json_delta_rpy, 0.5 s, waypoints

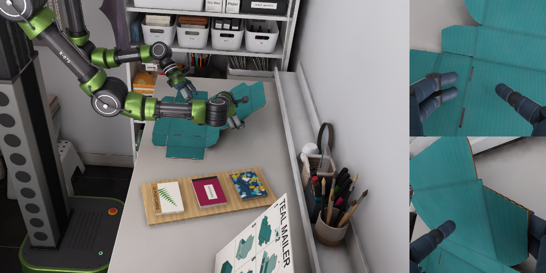R 734 -51 103, 46 55 -70, 21 -83 -51, 60, tips 0 -39 138, 12 38 139, -12 38 139. L 558 133 51, 59 8 -80, 10 -99 -2, 50, tips 0 33 138, 12 -34 140, -12 -34 140. Base. Camera 609 -1318 923, 0 81 -59, 100 3 5

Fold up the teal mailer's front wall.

{"right": {"position": {"x": -6.6, "y": -2.5, "z": -16.3}, "rotation": {"roll": -2.7, "pitch": -2.4, "yaw": -1.9}, "thumb": {"thumb_x": 0.0, "thumb_y": 0.0, "thumb_z": 0.1}, "index": {"index_x": 0.0, "index_y": 0.4, "index_z": 0.0}, "middle": {"middle_x": 0.0, "middle_y": -0.3, "middle_z": 0.1}}, "left": {"position": {"x": -107.7, "y": -61.0, "z": 21.5}, "rotation": {"roll": -22.9, "pitch": 23.3, "yaw": 19.8}, "grip": 0.47, "thumb": {"thumb_x": 0.0, "thumb_y": 6.4, "thumb_z": -0.7}, "index": {"index_x": 0.0, "index_y": -4.3, "index_z": -1.3}, "middle": {"middle_x": 0.0, "middle_y": -4.1, "middle_z": -1.3}}, "base": {"forward": -0.3, "left": 0.1, "turn_left": 0.0}}
